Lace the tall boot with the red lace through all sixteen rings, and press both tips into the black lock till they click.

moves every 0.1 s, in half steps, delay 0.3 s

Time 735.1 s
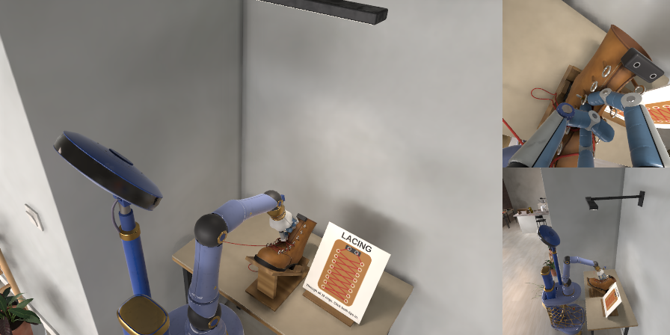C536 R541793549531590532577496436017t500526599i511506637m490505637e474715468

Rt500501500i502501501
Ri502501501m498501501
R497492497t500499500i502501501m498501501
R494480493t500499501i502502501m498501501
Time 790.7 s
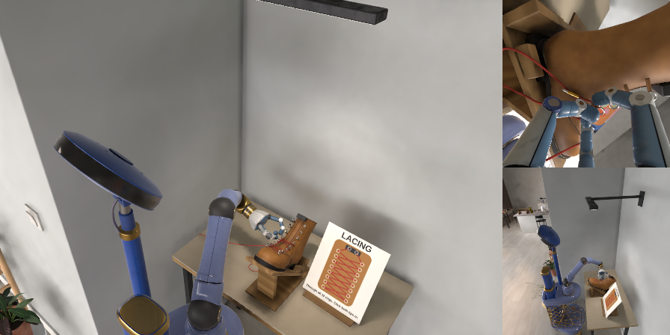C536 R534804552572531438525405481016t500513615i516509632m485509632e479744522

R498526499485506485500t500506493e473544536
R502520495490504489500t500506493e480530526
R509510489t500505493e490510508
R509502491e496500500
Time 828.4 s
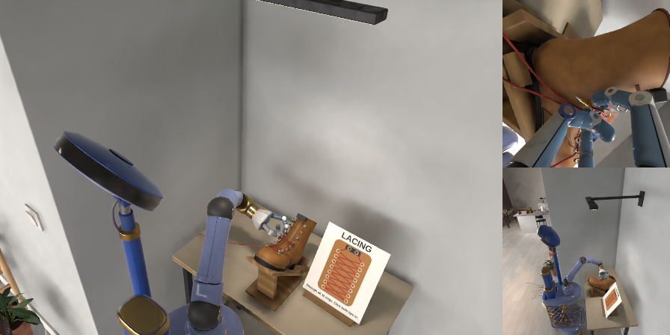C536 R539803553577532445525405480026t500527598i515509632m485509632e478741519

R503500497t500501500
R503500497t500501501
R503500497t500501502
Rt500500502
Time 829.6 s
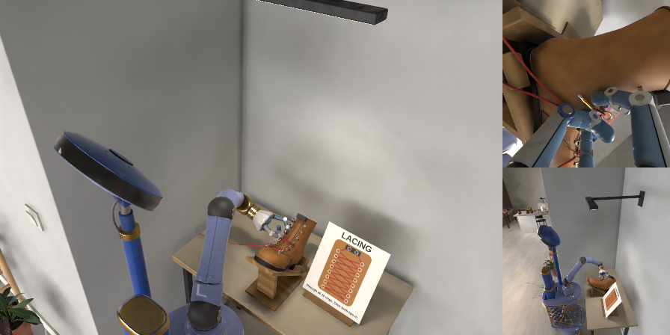C536 R540803552577532445525405480025t500527598i515509632m485509632e478741519

R494496504501498503500
R497496503t500501502
R500496500
R503498499t500500498
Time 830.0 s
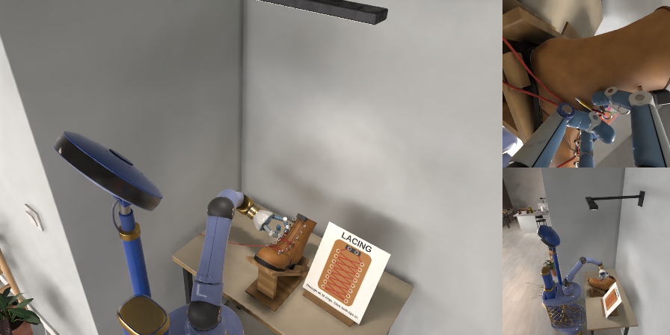C536 R539803552577533445526405480025t500527598i515509632m485509632e478741518

Rt500499499
R503500497
R504502495t500499499
Rt500500499
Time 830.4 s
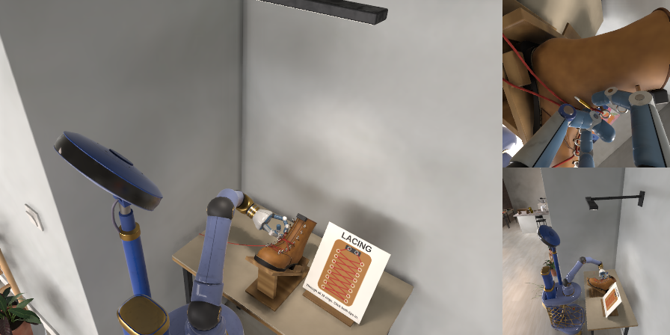C536 R539803552577533446526406480026t500527598i515509632m485509632e478740518

Rt500501500
hold
Rt500501502
Rt500500502
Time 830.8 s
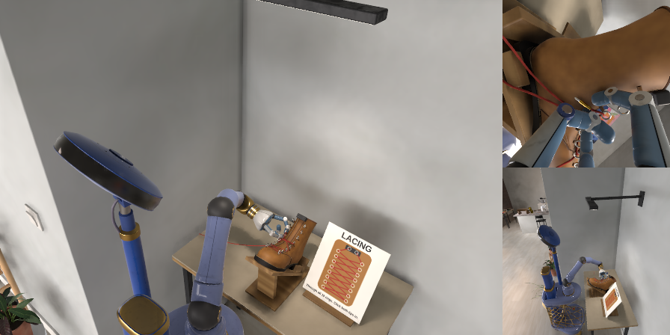C536 R540803552577533446526406480025t500527597i515509632m485509632e478740518

hold
Rt500499499
Rt500499499
Rt500499499i496498501m503498501
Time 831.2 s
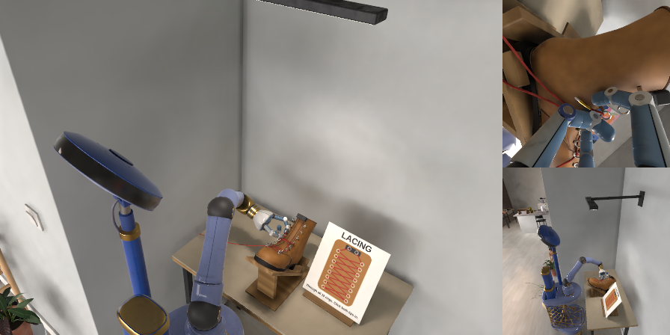C536 R540803552577533446526406480026t500528600i515509632m485509632e478740518

Rt500500499
Rm503498501
Ri496498501m504497500
Rt500500501i496498501m504497500
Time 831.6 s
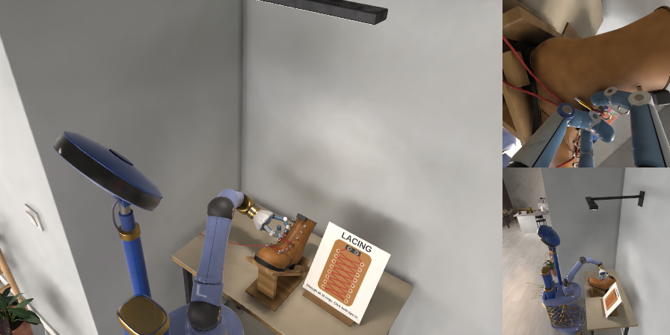C536 R540803552577533446526406480022t500527598i513507633m486508633e478740518

hold
Rt500501502i496498500m504497499
R503500499i495498499m505498498
Rt500500498i496499499
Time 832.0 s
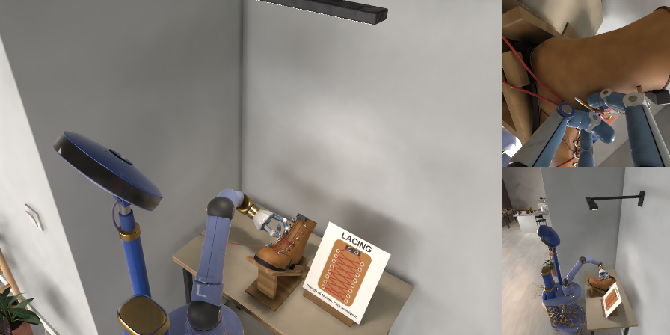C536 R540803552577533446526406480016t500527599i509505633m490505633e478740518

Rt500499499
Ri497500500
Rt500499500
hold
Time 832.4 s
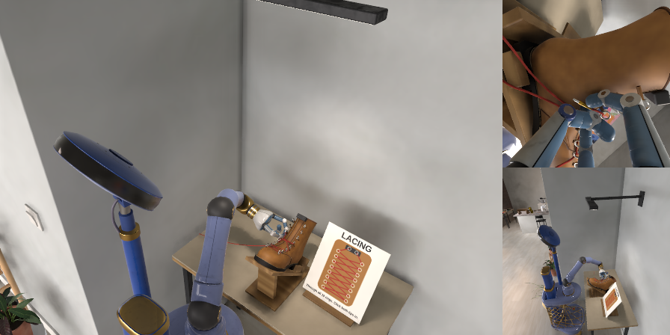C536 R540803552577533446526406480014t500527598i508504633m491504633e478740518

R501500498
R500498500t500501500
R497496501
R494494504
R493494506t500501501
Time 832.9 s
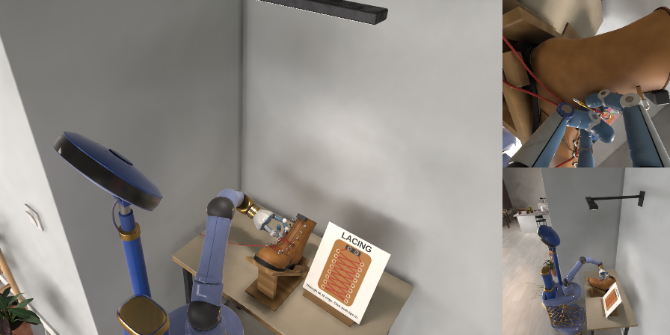C536 R540803552577533446526406480014t500526598i508504634m491504633e478740518

R493492506t500499499
R494492504
R495494502
hold
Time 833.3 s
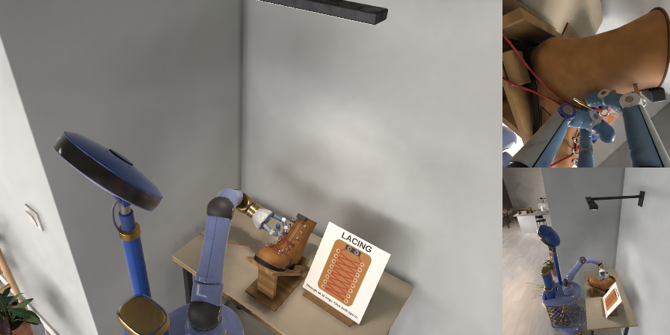C536 R538801553577533446526406480015t500528599i508504635m491504633e478740518

hold
R500498500502500501500
R495490502507500508500
R489480504513502519500
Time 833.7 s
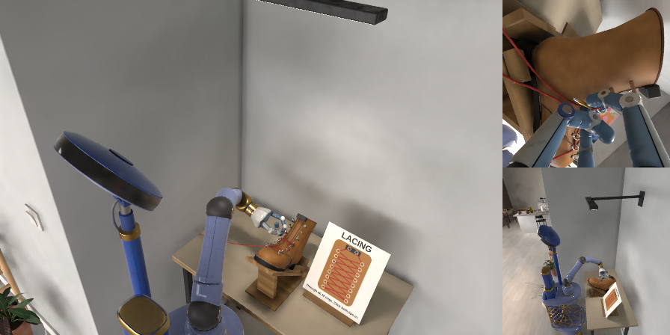C536 R538801553577533446526406480014t500526597i508504635m491504633e477740518

R485468504524502530500
R482460505531500538500
R478456505535500544500
R475454506535500544500
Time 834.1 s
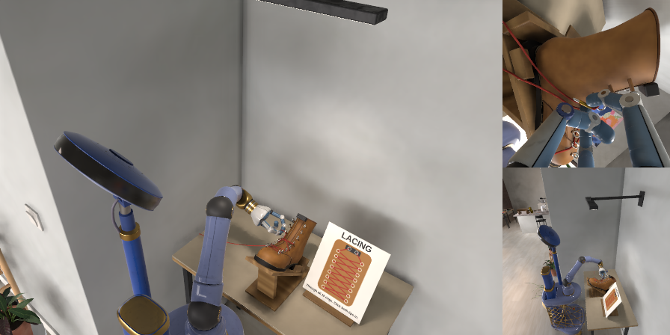C536 R536797554572548449537412470014t500526597i508504635m491504633e478735513

R470446508535500544500
R464434508538500543500
R462432507538500543500
R461430509538500543500
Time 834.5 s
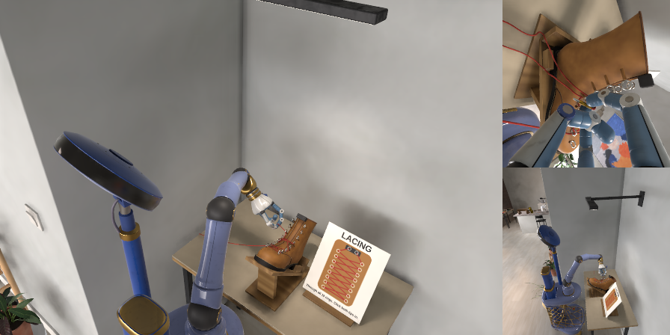C536 R530790556555575464559434453014t500526597i508504635m491504633e479726499

R458424510536498536500
R457420509533498528500
R453414507533498519500
R454410505532498512500
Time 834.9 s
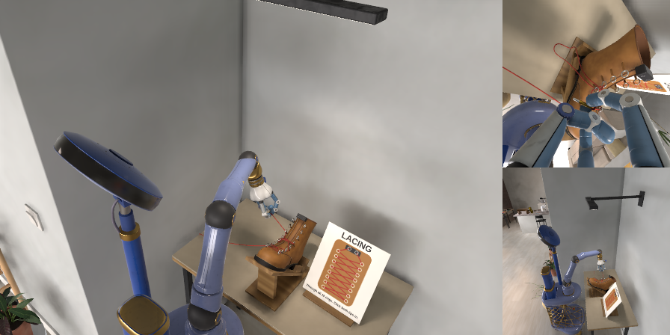C536 R521775558529595488574469441014t500526597i508504635m491504633e479721487

R452406505532498508500
R453406507530498507500
R453408507530498507500
R454406505532498508500
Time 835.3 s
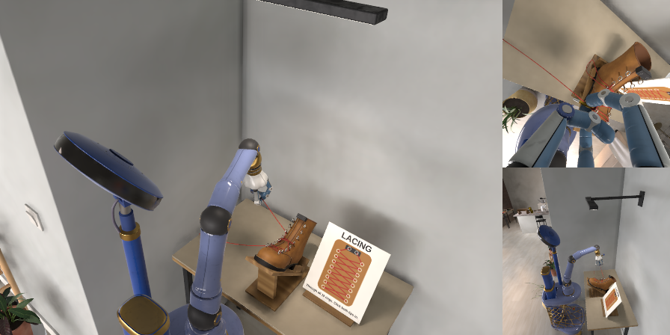C536 R511757560518598512578493438014t500526597i508504635m491504633e475717478

R455406502532498506500
R460404502533498504500
R461404498537498501500
R465402495538498498500
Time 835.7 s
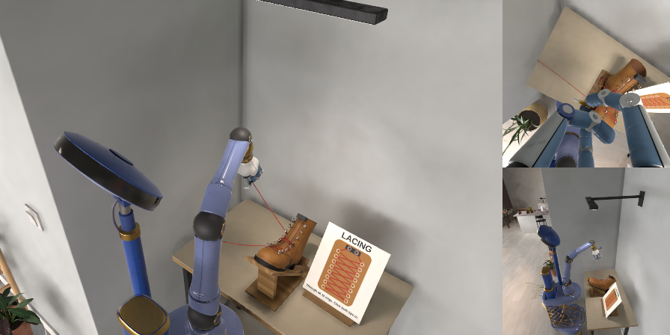C536 R501737562513593534579511440014t500526597i508504635m491504633e471716471

R467402492538498498500
R468402492538498498500
R468402492538498498500
R469402491538498498500
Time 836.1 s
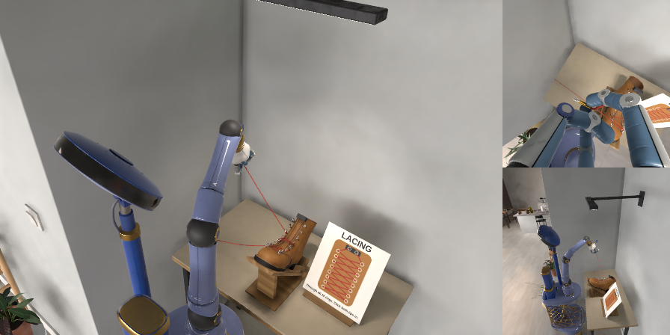C536 R492716562513581557580526446014t500526597i508504635m491504633e467715464

R472400490539498496500
R478400486541498497500
R481402483540498498500
R484402482540498498500
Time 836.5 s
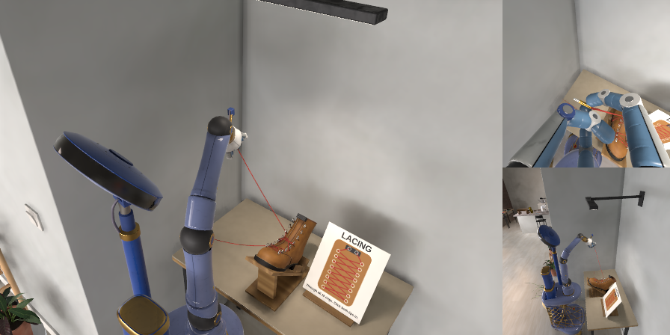C536 R485691560514559580582539457014t500526597i508504635m491504633e464715458

R484400482543498497500
R486406483540498498500
R490424484531498499500
R493448490523498497500
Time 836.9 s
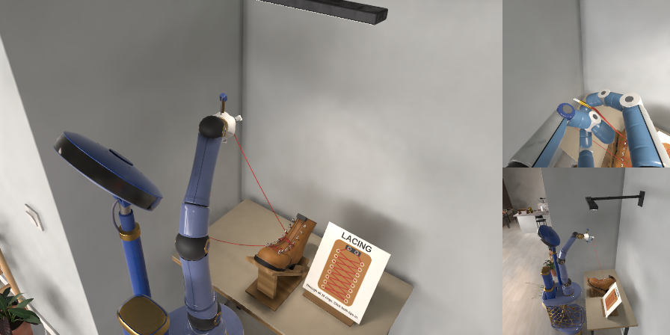C536 R481672557513536592583547470014t500526597i508504635m491504633e462715453

R497474497513500499500
R499490497
hold
hold
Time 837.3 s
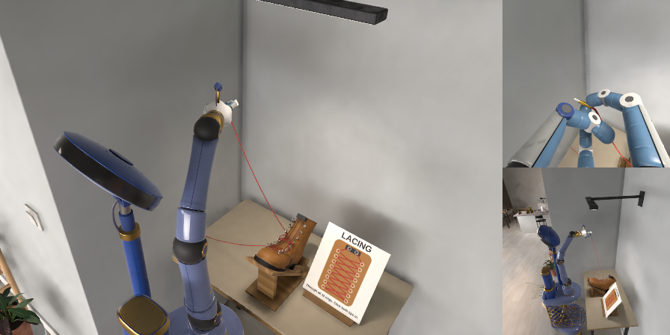C536 R479657554512516598584551481014t500526597i508504635m491504633e461715451

hold
hold
hold
hold
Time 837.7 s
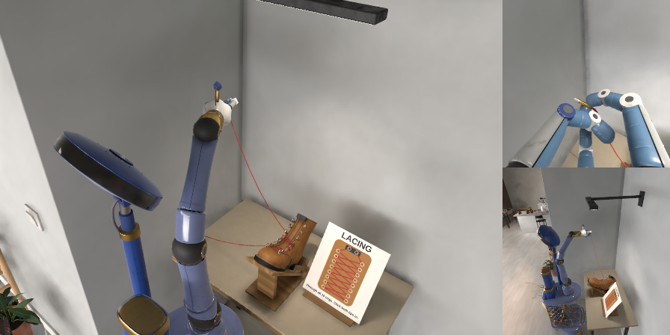C536 R479657554513515598584552481014t500526597i508504635m491504633e461715450

hold
hold
hold
hold
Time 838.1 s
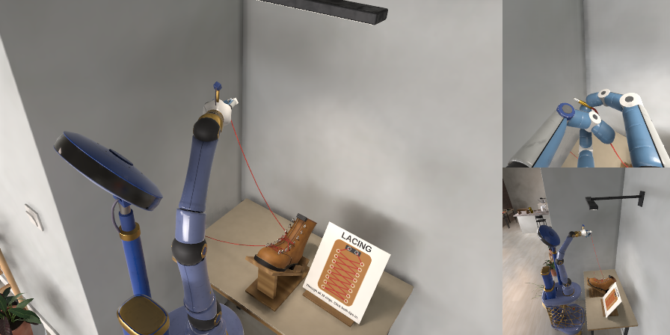C536 R479657554513516598584552481014t500526597i508504635m491504633e461715450

hold
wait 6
R495488502506498501500
R488476501513496501500
R487472501517496501500
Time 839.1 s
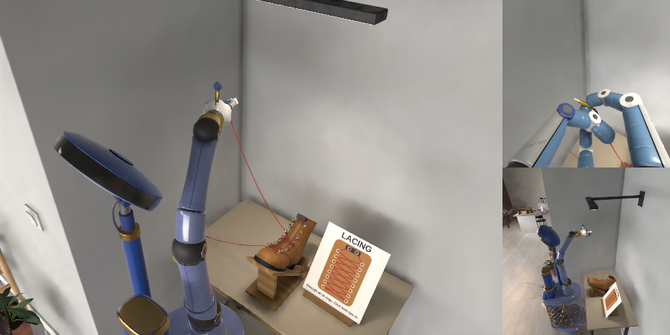C536 R479657554513516598584552481014t500526597i508504635m491504633e461715450

R489472500517496501500
R496474498513498499500
R509476495509502491500
R541482488499512473500
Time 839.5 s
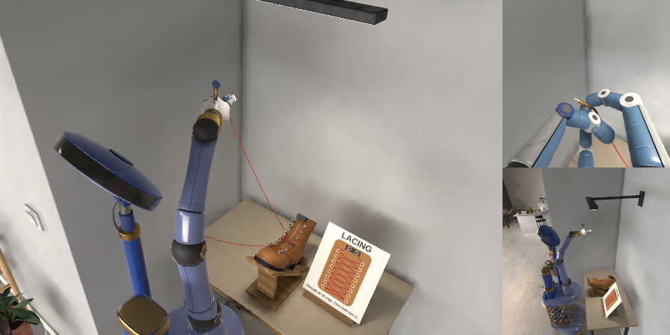C536 R477652555510507599584554488014t500526597i508504635m491504633e460716449

R572488482490522458500
R593490478484528447500
R596490477483530444500
R598490476482530443500
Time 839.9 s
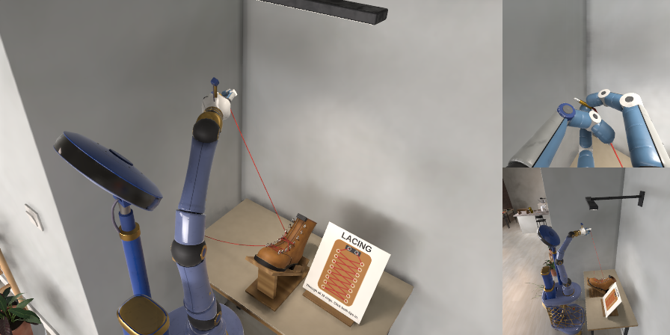C536 R482647553516502599589542485014t500526597i508504635m491504633e461715451

R599490474482530443500
R598490476483532444500
R597490475483532444500
R599490474482532443500
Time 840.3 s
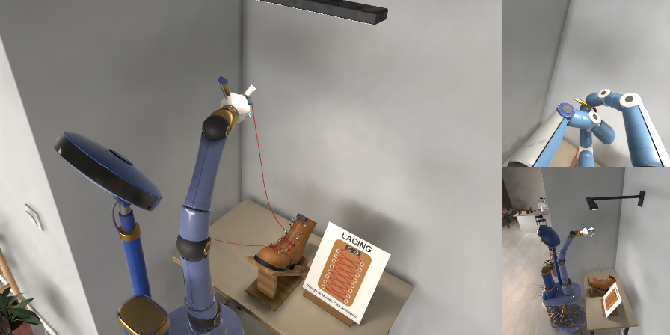C536 R503645548537504593593501463014t500526597i508504635m491504633e464715455

R599494474482530443500
R598496472482530443500
R594498466479530444500
R583504461469528453500
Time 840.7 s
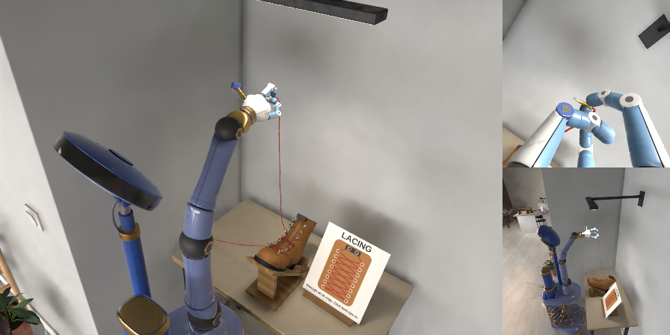C536 R524643542557496582574460446014t500526597i508504635m491504633e465715455

R575510455455526462500
R570512451449526466500
R569514448449526468500
R567516449449526468500
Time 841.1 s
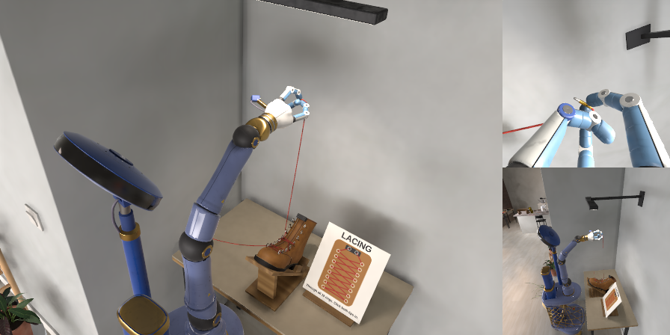C536 R543643535569488571542427447014t500526597i508504635m491503633e466715455

R568518447449526468500
R568518447448526470500
R568518447448526470500
R562522451449526468500
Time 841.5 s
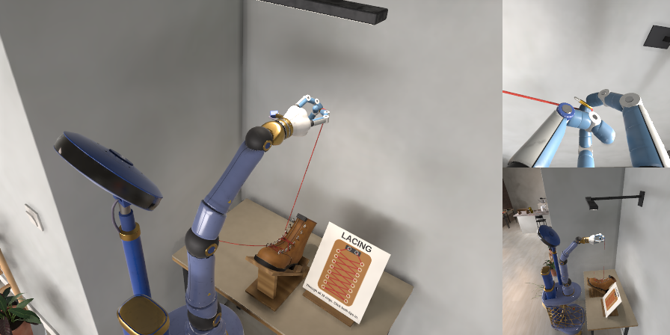C536 R558647523579496561514404474014t500526597i508504635m491503633e469715457

R557528456448524470500
R544544465445512482500
R530562476444500497500t500500499
R512562488454494505500
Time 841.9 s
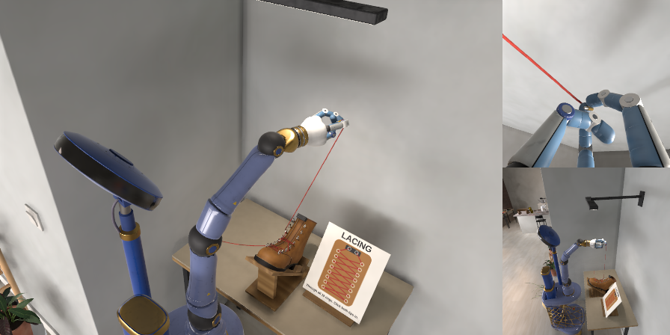C536 R574652511589497545488402517011t500526597i507504634m494503632e470715457

R502534496
R499510502494500504500t500500501
hold
R500500500t500501502
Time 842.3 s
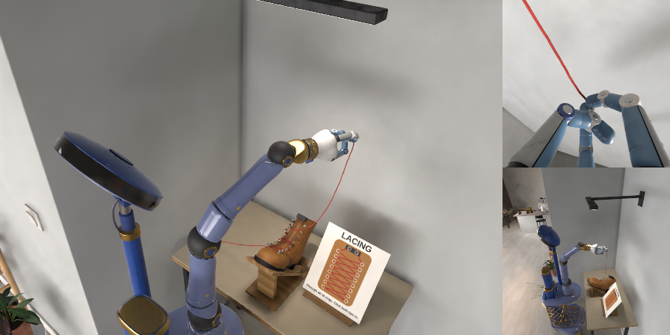C536 R578663508589510545487412546011t500526596i506504634m494503632e470715456

R500500500500500500500t500501502
Rt500501502
Rt500501502
hold
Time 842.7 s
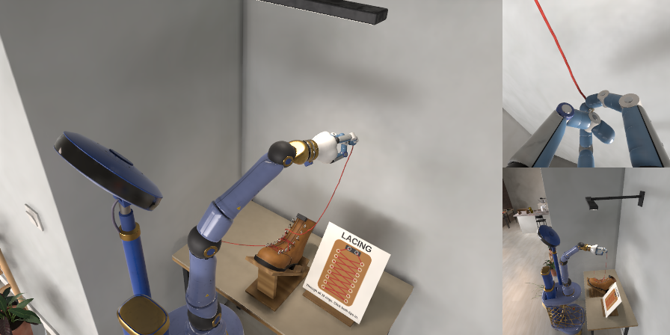C536 R577664508589511545488412546012t500527598i506504634m494503632e470715457

Rt500499498
Rt500499499
Rt500499499
Rt500500499
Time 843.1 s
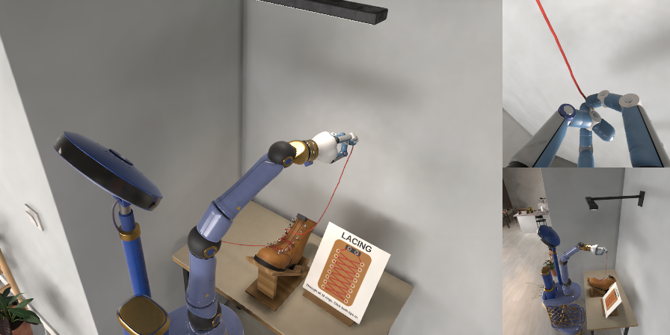C536 R577664508589511545488412546012t500528600i506504634m494503632e470715457

hold
hold
Rt500500501
hold
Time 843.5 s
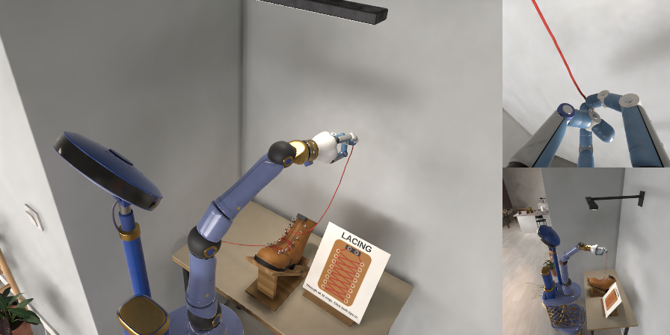C536 R577664508589511545488412546012t500527598i506504634m494503632e470715457

Rt500501502
hold
Rt500500498
Rt500499499
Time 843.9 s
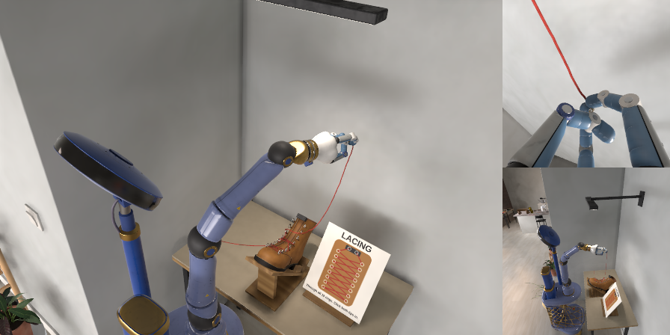C536 R577664508589511545488412546012t500527599i506504634m494503632e470715457

hold
Rt500499499
Rt500500499
Rt500501500
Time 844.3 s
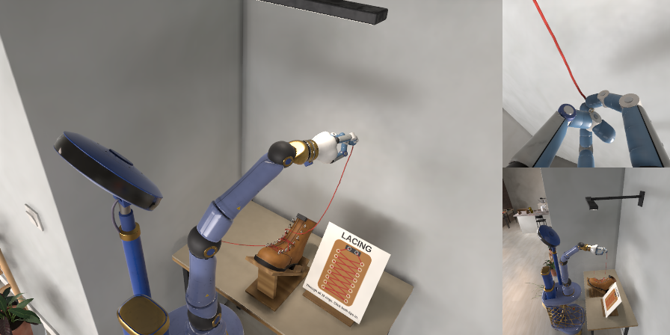C536 R577664508589511545488412546012t500527598i506504634m494503632e470715457

hold
Rt500500502
Rt500500502
hold
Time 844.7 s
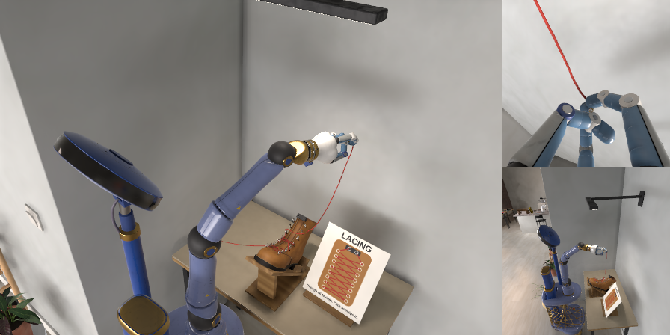C536 R577664508589511545488412546012t500528598i506504634m494503632e470715457

Rt500500498
Rt500499499
Rt500499499
Rt500499499
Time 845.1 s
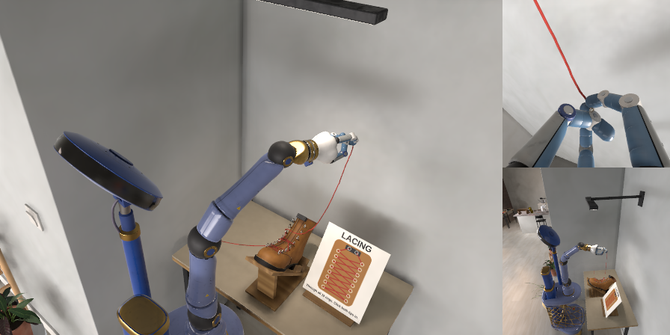C536 R577664508589511545488412546012t500527599i506504634m494503632e470715457

Rt500500499
hold
Rt500501501
hold
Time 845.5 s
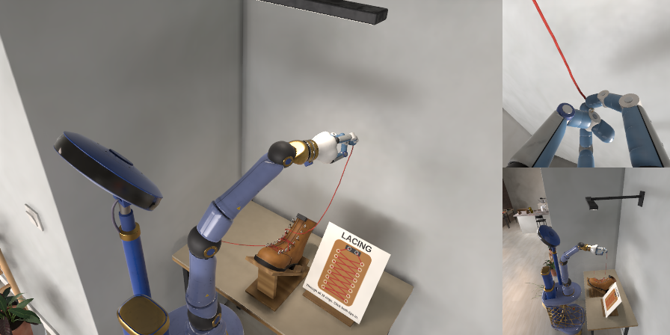C536 R577664508589511545488412546012t500527598i506504634m494503632e470715457

Rt500501502
hold
R500512500504504500500t500499498
R498530504510510502500t500499499
R494548508516516503500t500499499
R490566513523522504500t500500499
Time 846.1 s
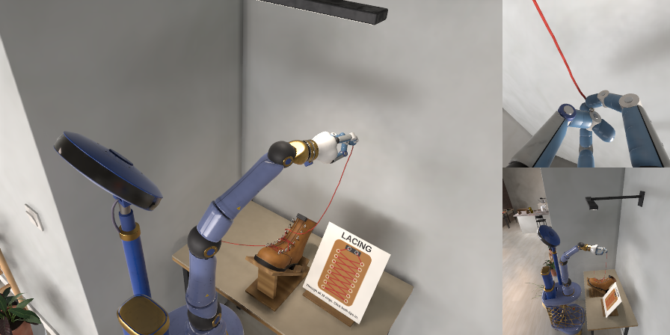C536 R578664508589511544488412546012t500528600i506504634m494503632e469715456

R489574515524524504500t500500499
R489576515524524504500t500500501
R491576516526524505500
R492576514526526505500t500501502
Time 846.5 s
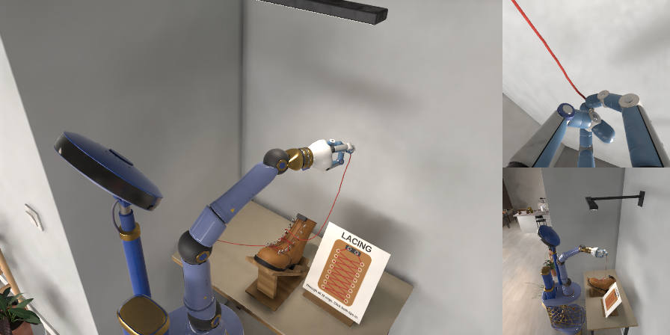C536 R576676510594507534495406535012t500527597i506504634m494503632e460715451

R492578514525526507500
R492578514527526508500
R491576516524528506500t500499498
R490576517518530504500t500499499
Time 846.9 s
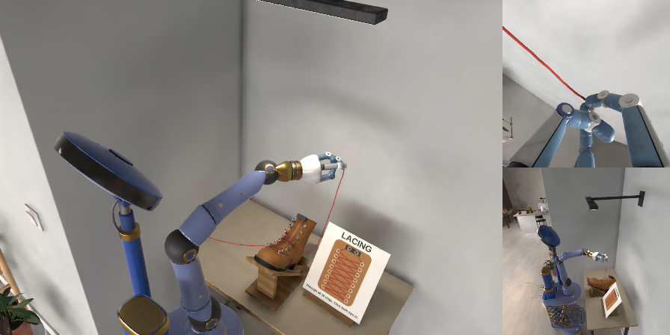C536 R574692512598505517502402517012t500527599i506504634m494503632e453716454

R489574519510530502500t500499499
R487574518504532502500t500500499
R487574520502534501500
R487574520502534501500t500500501
